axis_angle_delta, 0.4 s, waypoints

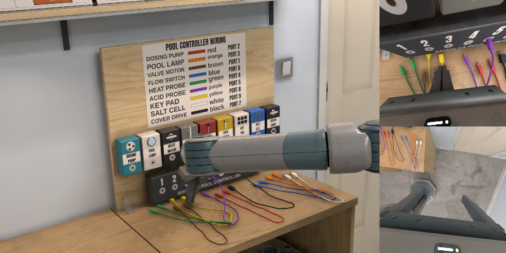R 424 -377 560, 0 0 -100, 0 -100 0, 128. L 775 353 18, 43 0 -90, -1 -100 0, 3. Base. Camera -643 1184 783, 82 -49 -29, -53 -85 -5

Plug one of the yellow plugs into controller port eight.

right position: 0.0 0.0 0.0; rotation: 0.94 -0.32 0.08 0.1
left position: -3.2 -0.4 0.0; rotation: -0.54 0.82 0.22 0.1; gripper: 2.3
base: 0.0 0.0 0.0
